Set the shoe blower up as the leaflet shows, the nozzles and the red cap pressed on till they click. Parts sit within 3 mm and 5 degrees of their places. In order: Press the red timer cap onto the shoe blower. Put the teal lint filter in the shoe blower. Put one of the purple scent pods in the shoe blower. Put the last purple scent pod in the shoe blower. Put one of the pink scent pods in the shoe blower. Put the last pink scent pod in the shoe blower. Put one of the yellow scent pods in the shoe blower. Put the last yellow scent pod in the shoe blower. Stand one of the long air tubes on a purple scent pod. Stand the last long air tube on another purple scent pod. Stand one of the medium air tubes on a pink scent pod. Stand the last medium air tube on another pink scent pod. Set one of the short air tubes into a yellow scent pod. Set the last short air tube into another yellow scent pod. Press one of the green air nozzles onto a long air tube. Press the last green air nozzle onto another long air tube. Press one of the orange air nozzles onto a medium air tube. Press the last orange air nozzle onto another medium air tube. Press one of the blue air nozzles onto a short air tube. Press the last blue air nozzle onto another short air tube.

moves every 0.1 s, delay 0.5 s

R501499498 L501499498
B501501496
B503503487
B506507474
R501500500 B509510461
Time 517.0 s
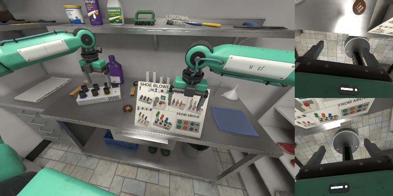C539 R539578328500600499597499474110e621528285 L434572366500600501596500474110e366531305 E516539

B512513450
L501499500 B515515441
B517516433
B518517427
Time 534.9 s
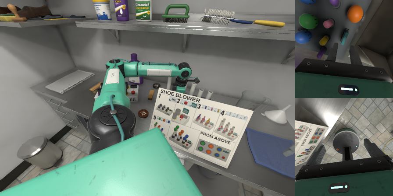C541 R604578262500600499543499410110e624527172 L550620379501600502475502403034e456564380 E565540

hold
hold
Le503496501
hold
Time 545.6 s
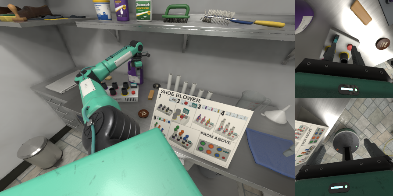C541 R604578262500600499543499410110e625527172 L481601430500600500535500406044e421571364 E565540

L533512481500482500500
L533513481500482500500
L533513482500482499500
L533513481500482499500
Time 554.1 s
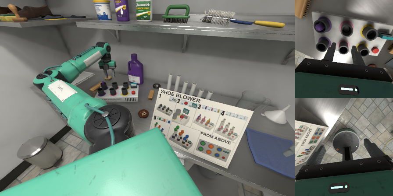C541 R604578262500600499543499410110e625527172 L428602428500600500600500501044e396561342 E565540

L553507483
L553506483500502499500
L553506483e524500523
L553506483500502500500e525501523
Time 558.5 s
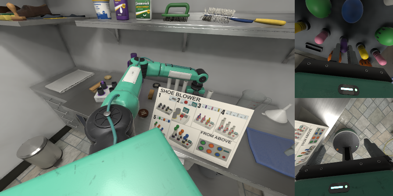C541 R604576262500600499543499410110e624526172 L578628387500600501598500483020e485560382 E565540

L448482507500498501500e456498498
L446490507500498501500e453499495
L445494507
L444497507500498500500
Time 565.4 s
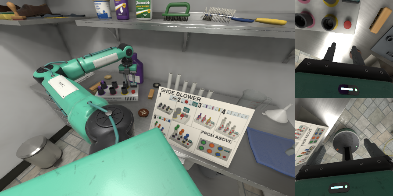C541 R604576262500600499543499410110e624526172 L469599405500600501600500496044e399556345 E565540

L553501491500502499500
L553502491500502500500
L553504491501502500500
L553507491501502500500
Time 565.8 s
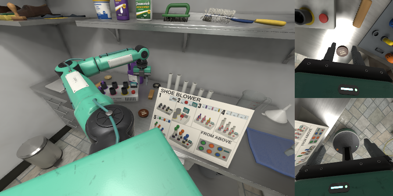C541 R604576262500600499543499410110e625526172 L493600402500600501600500493044e412556358 E565540

L552511491500502500500
L551515492500502499500
Re500501502 L549518492500502499500e546505513
L547521492500502500500
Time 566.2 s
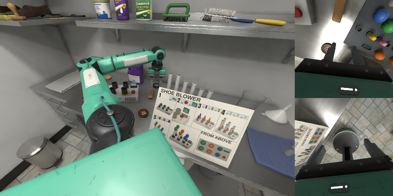C541 R604576262500600499543499410110e624526172 L516601399500600501600500490044e428557370 E565540

L544522493501502500500
L537522493501502499500
L528518494501502499500
L517512496
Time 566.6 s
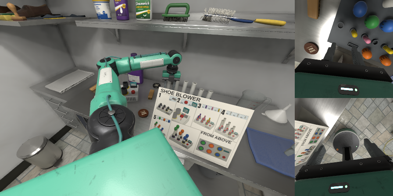C541 R604576262500600499543499410110e624526172 L539606396500600501599500487044e448560378 E565540

hold
hold
L499498498
hold
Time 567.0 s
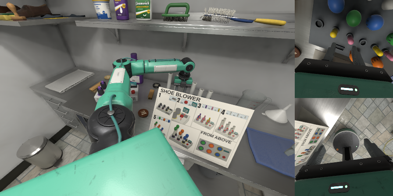C541 R604576262500600499543499410110e624526172 L559617394500600501599500484044e468563382 E565540

L500504499e503497500
L499514499
L499521498
L499521498
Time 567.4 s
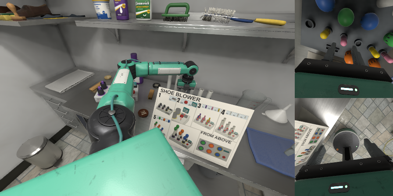C541 R604576262500600499543499410110e624526172 L562620393500600501599500483044e470564382 E565540

L500514499
hold
L499500498
hold
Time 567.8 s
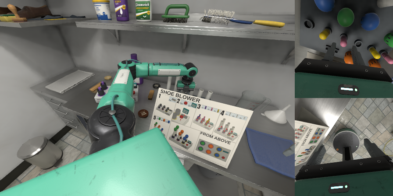C541 R604578262500600499543499410110e624526172 L562624393500600501599500483044e470565382 E565540

hold
L500498499500500500460
L500498499500500500460
L500498499500500500466
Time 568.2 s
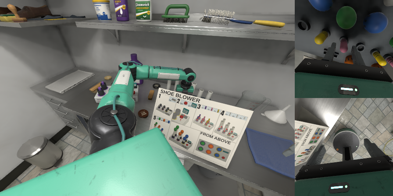C541 R604578262500600499543499410110e624527172 L562631393500600501599500483044e470567382 E565540

hold
L499490498
L499474498
L494460501
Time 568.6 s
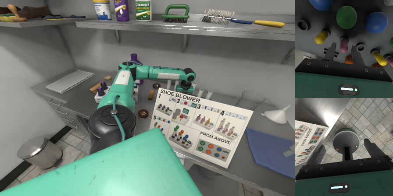C541 R604578262500600499543499410110e624527172 L562631393500600501599500483034e470567382 E565540

L485454504500499500500
L471458508500498500500
L458469512500498500500
L450481514500498500500
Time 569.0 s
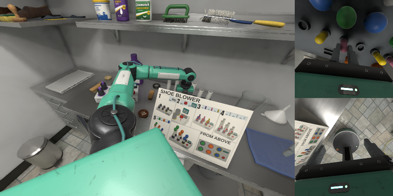C541 R604578262500600499543499410110e624526172 L562629393500600501599500483020e470567382 E565540

L448488515500498500500
L447492516500498501500
L447494516500498501500
L447494515500498500500
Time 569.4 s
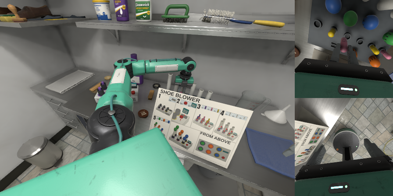C541 R604578262500600499543499410110e624526172 L556612395501600502599500485020e463562382 E565540

L446495515500497500500
L446495516
L447495516500498500500e467498482
L447494516500498500500e469501481
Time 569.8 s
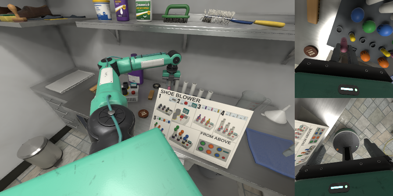C541 R604578262500600499543499410110e624527172 L534606402501600502599500487020e445560377 E565540

L447494516500498500500
L446495516500497501500
L446495515
L446495516501498500500
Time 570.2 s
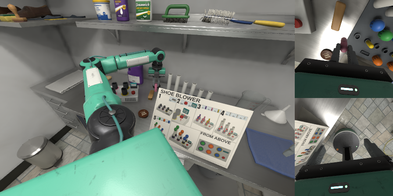C541 R604578262500600499543499410110e625527172 L511605409500600501600500491020e427557369 E565540

L446495516501498500500
L446495516500498501500e486500487
L447496516500498501500e488502488
L447497516500497500500
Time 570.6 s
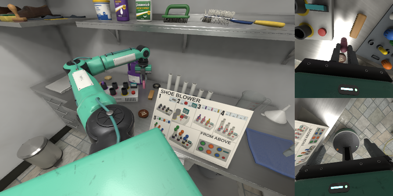C541 R604578262500600499543499410110e625527172 L486603417500600501600500495020e412556358 E565540

L447498516
L447498515501498500500
L449500515501498501500
L455501513501497501500
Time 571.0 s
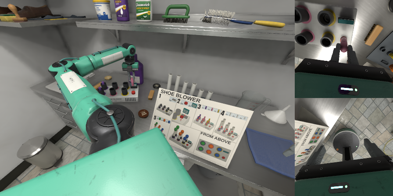C541 R604578262500600499543499410110e625527172 L465602423500600501600500497020e405555353 E565540

L465501510
L478500505
L490499501500499500500
hold
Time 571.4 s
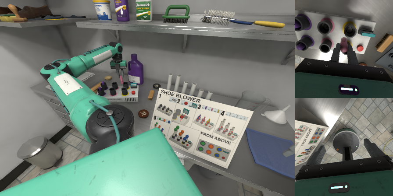C541 R604578262500600499543499410110e625527172 L443602431501600500600499500020e401555347 E565540

hold
hold
L500509500
L500520500500500501500e502508503
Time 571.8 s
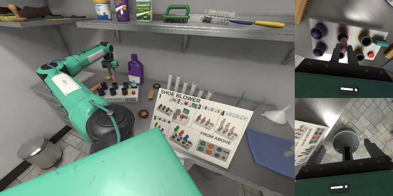C541 R604578262500600499543499410110e625527172 L428603435500600501600500503020e400554346 E565540

L500524499e502507503
L500523499500500500500e501505501
L499518498
L500512499
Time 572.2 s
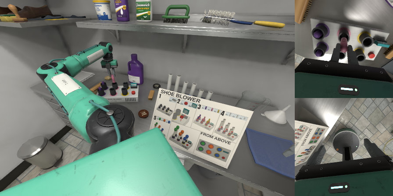C541 R604578262500600499543499410110e625527172 L427603435500600501600500504020e400554346 E565540

L499511498
L499510498
L500505499
hold
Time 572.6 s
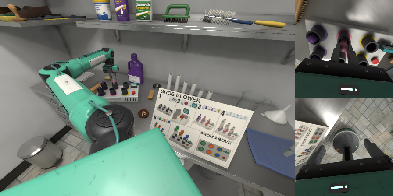C541 R604578262500600499543499410110e625527172 L427613436499600500600501504020e400556346 E565540

hold
hold
L500500499500500500514
hold
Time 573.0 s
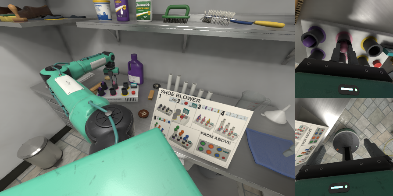C541 R604578262500600499543499410110e625527172 L427618436499600500600501504021e400557347 E565540

hold
L499498498
hold
hold
hold
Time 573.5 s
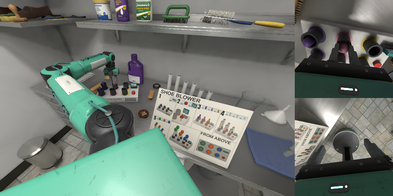C541 R604578262500600499543499410110e625527172 L427619436499600500600501504034e401557347 E565540

hold
R500497499 L500497499
R499491498e500492502 L500490499e501493501
R499482498e500483502 L499482499e501483501
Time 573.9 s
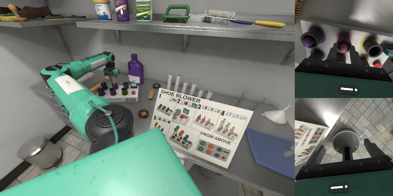C541 R604578262500600499543499410110e625527172 L427618436499600500600501504034e400557347 E565540

R499475498e500477502 L499475498e501477501
R499473498e499476502 L499472498e501477501
R500475498e499478502 L500474499e501479501
R500478499e500481502 L500478499e501481502
R500481499e501482502 L500481499e501481502
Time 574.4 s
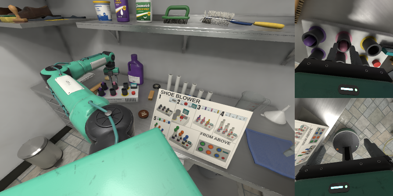C541 R604578262500600499543499410110e625528172 L427618436499600500600501504034e400559347 E565540

R499487499e501484502 L499486498e501482502
L499494498
hold
L500499499
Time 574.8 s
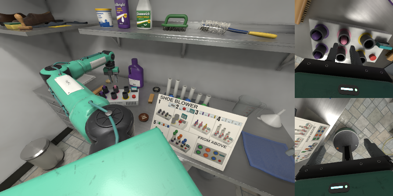C541 R604576262500600499543499410110e625527172 L427616436499600500600501504034e400558347 E565540

hold
hold
L515500493500501500510
L531502487
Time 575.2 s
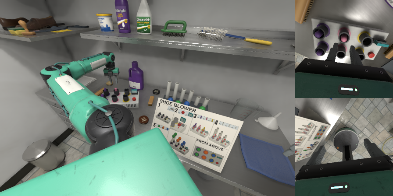C541 R604578262500600499543499410110e625527172 L427618436499600500600501504034e400557347 E565540

L544503483500502500500
L549504481
L552505480500502499500
L552505480
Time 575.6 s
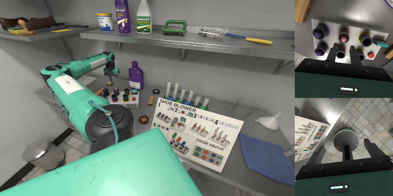C541 R604578262500600499543499410110e625527172 L429618435499600500600501503034e401557347 E565540

L551504480500501499500e512505514
L551504480500502500500
L551504481
L552505480500502499500
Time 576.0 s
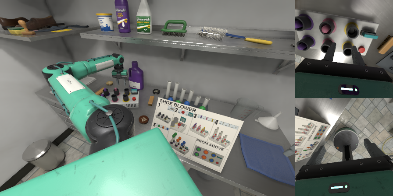C541 R604578262500600499543499410110e625527172 L447620429499600500600501501044e401557348 E565540

L552504480500502499500
L551504480
L551504480500502500500
L551504481
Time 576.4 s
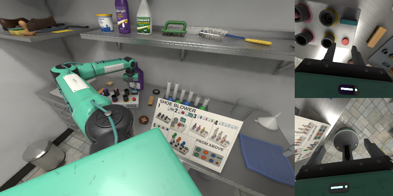C541 R604578262500600499543499410110e625527172 L469624421499600501600501499044e406558353 E565540

L551505481500502499500
L552505480
L551504480500502500500
L551504481500502500500
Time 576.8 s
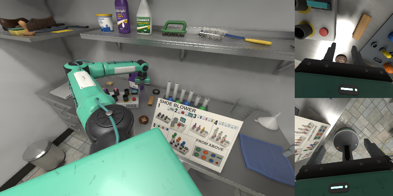C541 R604578262500600499543499410110e625527172 L492626414499600501600501497044e414558361 E565540

L552504480
L552505480500501499500
L551505481500502499500
L551504481
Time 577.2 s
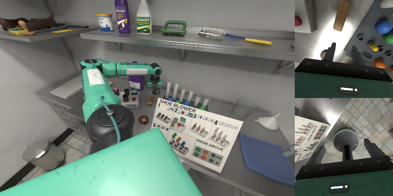C541 R604578262500600499543499410110e625527172 L514629406500600501600500494044e427559369 E565540

L551504481501502500500e550502511
L551504480
L551503481501502499500
L551505480500502499500
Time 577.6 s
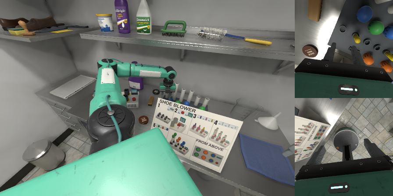C541 R604578262500600499543499410110e624527172 L537631398500600501600500492044e445561377 E565540

L551505480
L551505480500502500500
L551504481
L551504481501502499500e555505490
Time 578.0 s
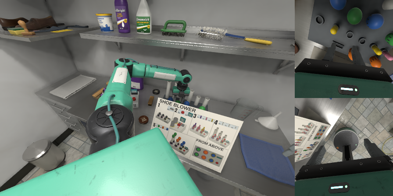C541 R604578262500600499543499410110e624527172 L559633391500600501599500489044e465562382 E565540

L550504481501502499500e554504487
L547503482e551503485
L537503485500502499500
L527501489
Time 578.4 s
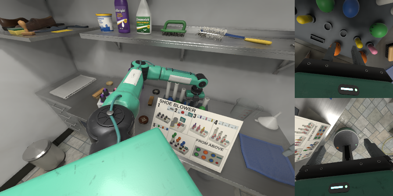C541 R604578262500600499543499410110e624527172 L581636383500600501599500486044e487565382 E565540

L514500494
hold
hold
hold
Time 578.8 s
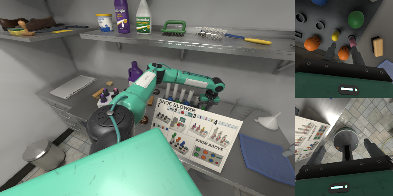C541 R603578262500600499543499410110e624526172 L604638376500600501599500484044e511566376 E565540

hold
hold
L500509499
L501519499
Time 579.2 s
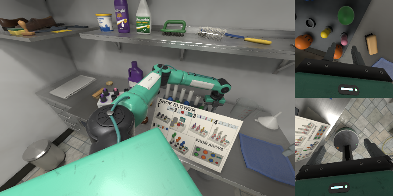C541 R603578262500600499543499410110e624526172 L607638374501600501599499483044e515567374 E565540

L501522499
L500518499
L499510499
hold
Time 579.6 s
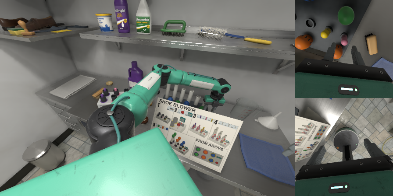C541 R603578262500600499543499410110e624526172 L608639374501600501599499483044e515567374 E565540

hold
hold
L500499499500500500460
L500499499500500501460
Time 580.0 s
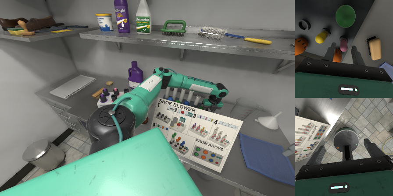C541 R603578262500600499543499410110e624526172 L608648375501600501599499483044e516571373 E565540

L499499498500500500462
hold
L499496499
L499482499
L499466499e500484502
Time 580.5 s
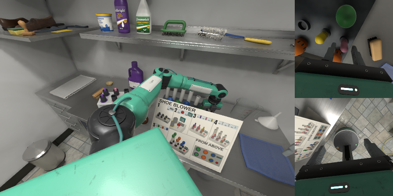C541 R603578262500600499543499410110e624526172 L608648375501600501599499483038e517572373 E565540

L493454500
L484451502500499501500
R499499498 L469458506500498501500
L457470509
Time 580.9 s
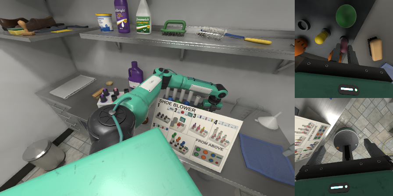C541 R603578262500600499543499410110e624526172 L608648375501600501599499483020e516572373 E565540

L449481511500498500500
L446489511e451493511
L445495511500498501500
L446497511
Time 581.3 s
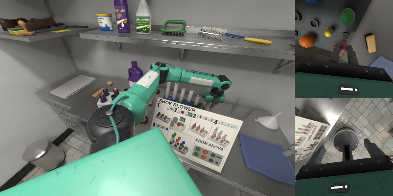C541 R603578262500600499543499410110e623526172 L605631375501600501599499484020e512564376 E565540

L446498511499498501500
L446498510
L445498511500498500500
L445498511
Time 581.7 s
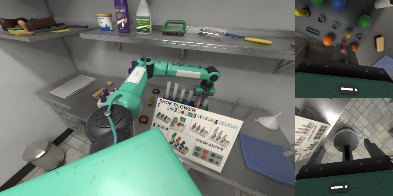C541 R603578262500600499543499410110e624526172 L585622380501600502599499486020e491560381 E565540

L446498510500498500500
L446498510
L446498511500499501500
L446498511500498501500
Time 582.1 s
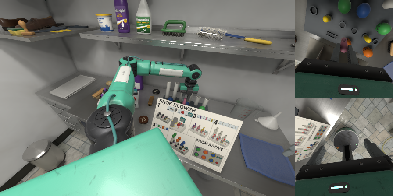C541 R604578262500600499543499410110e624527172 L562621385500600501599500488020e469560382 E565540

L446498511
L446498511500498500500e458500479
Re500501502 L446497511e459502476
L446497511500499500500e462502475
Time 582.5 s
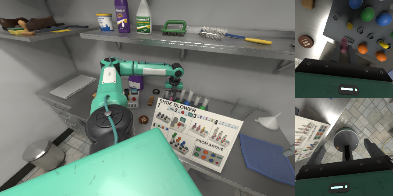C541 R604578262500600499543499410110e624527172 L539621390501600501600499491020e446560378 E565540

L446498511500498500500e465500474
L446499511e468500474
L446498511500498501500e470500473
L446497511e473500474
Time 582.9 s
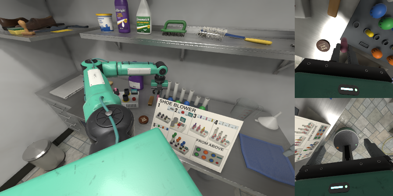C541 R604578262500600499543499410110e624527172 L515621395500600501600500494020e426559369 E565540

L446497511501498500500e475500473
L446498512501498500500e477499474
L446498511e481500476
L446498511500498501500e483499478
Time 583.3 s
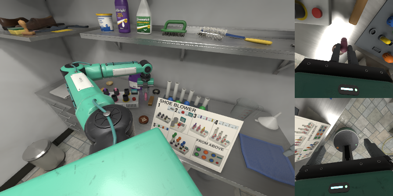C541 R604578262500600499543499410110e625527172 L492621400501600501600500496020e410559357 E565540

L446498511e486499480
L446498511500498500500e487500480
L448497511e490501484
L451497510501498501500
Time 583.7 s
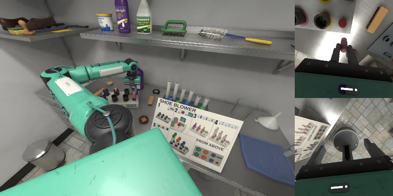C541 R604578262500600499543499410110e625527172 L469620405500600501600500498020e398560345 E565540

L460498508501498501500
L471498506
L484499503500499500500
hold
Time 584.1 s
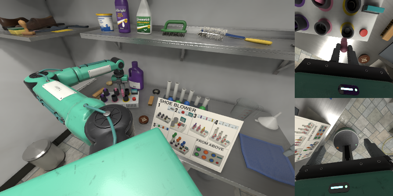C541 R604578262500600499543499410110e625527172 L443620411500600501600500501020e391560333 E565540

hold
L500498498
L500500498
L500510498
